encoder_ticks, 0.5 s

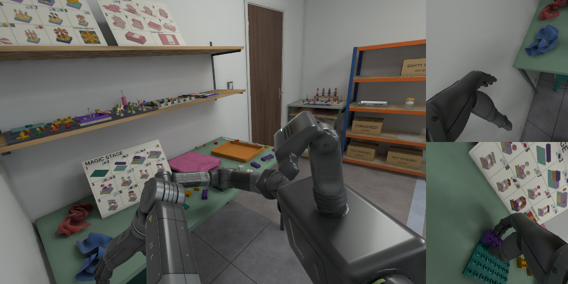R joints 68 60 -42 88 33 -100 57, 555 -523 27, -17 -14 -98, 63 -78 0, 25, tips 15 25 124, 23 65 125, 6 65 125, -10 43 56, -22 41 51. L joints 117 13 -76 92 69 -98 74, 547 -22 219, 0 0 -100, -100 0 0, 96, tips 15 12 123, 21 -106 124, 4 -106 125, -13 -107 122, -28 -104 102. Torso joints 151. Base. Camera 369 354 648, -10 -94 -34, -99 14 -9
2818,2726,1566,3050,2419,913,2694,25,15,25,124,23,65,125,6,65,125,-10,43,56,-22,41,51,3383,2198,1181,3089,2828,928,2892,96,15,12,123,21,-106,124,4,-106,125,-13,-107,122,-28,-104,102,151,0,0,2048

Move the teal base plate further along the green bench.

2814,2725,1565,3048,2418,918,2696,11,17,58,112,21,48,119,5,49,118,-11,42,56,-21,41,51,3383,2197,1180,3088,2828,928,2891,96,15,12,123,23,-106,124,5,-106,125,-13,-69,118,-26,-84,109,151,0,0,2048
